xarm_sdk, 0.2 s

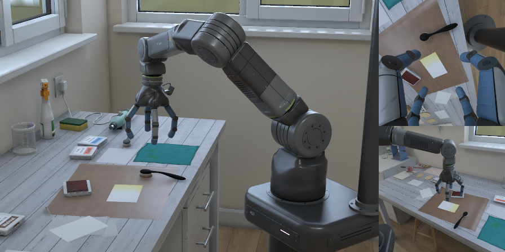R 220 -424 173, 4 -1 -100, 35 94 1, 108, tips 0 -65 147, 59 0 147, 0 59 147, -59 0 147. Camera 1082 1135 748, -51 -80 -30, -84 54 0
arm.set_servo_cartesian([220.0, -423.8, 173.5, 179.5, 2.6, 159.6])
arm.set_gripper_position(612)
arm.move_thumb(0.0, -65.5, 146.7)
arm.move_index(58.6, 0.0, 146.8)
arm.move_middle(0.0, 58.6, 146.8)
arm.move_ring(-58.6, 0.0, 146.8)

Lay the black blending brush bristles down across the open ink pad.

arm.set_servo_cartesian([197.5, -431.9, 157.0, 178.9, 3.6, 146.6])
arm.set_gripper_position(512)
arm.move_thumb(0.0, -56.9, 146.7)
arm.move_index(46.6, 0.0, 146.8)
arm.move_middle(0.0, 46.6, 146.8)
arm.move_ring(-46.6, 0.0, 146.8)
